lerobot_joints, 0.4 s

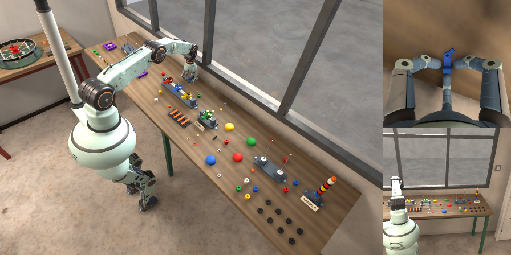R joints -12 73 40 -2 61 -78, 665 151 0, 1 0 -100, -3 100 0, 28, tips 0 -22 133, 20 11 132, -20 11 133. Torso joints 301. Base. Camera -192 -851 1021, 42 49 -76, 76 -65 0
{"j1.pos": -12.4, "j2.pos": 73.0, "j3.pos": 39.6, "j4.pos": -1.5, "j5.pos": 60.9, "j6.pos": -78.5, "grip.pos": 20, "thumb_x.pos": 0.0, "thumb_y.pos": -21.5, "thumb_z.pos": 132.9, "index_x.pos": 19.6, "index_y.pos": 11.3, "index_z.pos": 132.4, "middle_x.pos": -19.5, "middle_y.pos": 11.1, "middle_z.pos": 132.6, "t1.pos": 300.7, "forward.pos": 0.0, "left.pos": 0.0, "turn_left.pos": 0.0}

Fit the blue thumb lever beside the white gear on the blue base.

{"j1.pos": -12.4, "j2.pos": 73.0, "j3.pos": 39.6, "j4.pos": -1.5, "j5.pos": 60.9, "j6.pos": -78.5, "grip.pos": 11, "thumb_x.pos": 0.0, "thumb_y.pos": -15.9, "thumb_z.pos": 132.8, "index_x.pos": 14.1, "index_y.pos": 8.3, "index_z.pos": 132.4, "middle_x.pos": -13.2, "middle_y.pos": 7.8, "middle_z.pos": 132.6, "t1.pos": 300.7, "forward.pos": 0.0, "left.pos": -0.2, "turn_left.pos": 0.0}
